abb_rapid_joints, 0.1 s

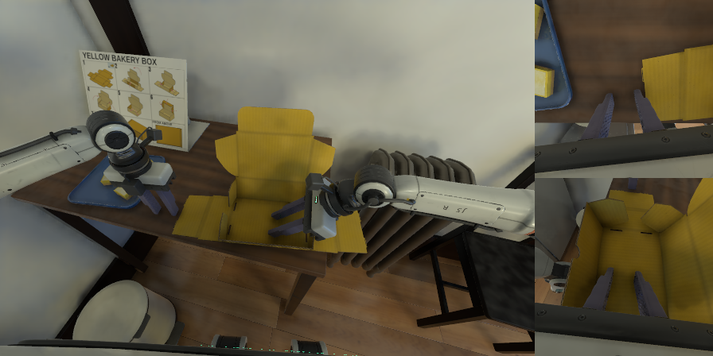R joints 69 45 -92 115 -99 42 -17, 401 -6 800, 9 65 -75, 99 -13 0, 40. L joints 64 60 -70 107 76 -91 42, 432 304 798, 0 1 -100, -5 -100 -1, 40. Torso joints 302. Base. Head 3 49. Camera 147 4 1269, 66 3 -75, 5 -100 0
T_ROB_R: MoveAbsJ [69.5,45.4,-91.6,115.1,-99.0,41.8,-16.9], vmax, fine, tool0;
T_ROB_R: g_MoveTo 39.9;
T_ROB_L: MoveAbsJ [63.7,59.7,-70.1,107.1,76.3,-91.4,42.2], vmax, fine, tool0;
T_ROB_L: g_MoveTo 40.2;
Set_torso [302.0];
Set_base [0.0,0.0,0.0];
Set_head [2.9,48.6];

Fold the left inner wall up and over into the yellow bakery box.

T_ROB_R: MoveAbsJ [69.1,44.8,-92.1,114.2,-99.4,42.1,-16.8], vmax, fine, tool0;
T_ROB_R: g_MoveTo 40.0;
T_ROB_L: MoveAbsJ [64.5,59.3,-72.4,106.8,75.8,-90.3,42.8], vmax, fine, tool0;
Set_torso [300.8];
Set_head [3.0,48.6];
